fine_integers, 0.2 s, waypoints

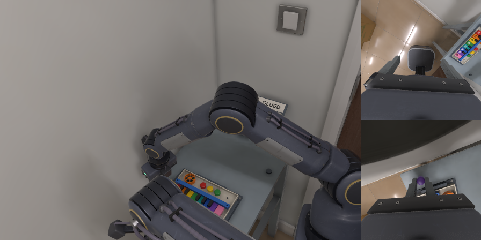R 584 -330 35, 15 -14 -98, -67 -74 0, 20. L 444 39 264, 0 0 -100, 0 -100 0, 110. Base. Camera 324 285 901, 18 -71 -68, -98 -13 -12
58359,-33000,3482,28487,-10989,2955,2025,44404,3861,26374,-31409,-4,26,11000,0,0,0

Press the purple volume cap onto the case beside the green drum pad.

56795,-32704,5287,27997,-12235,2746,955,44411,3842,26375,-31413,-3,6,11000,-4,-4,3
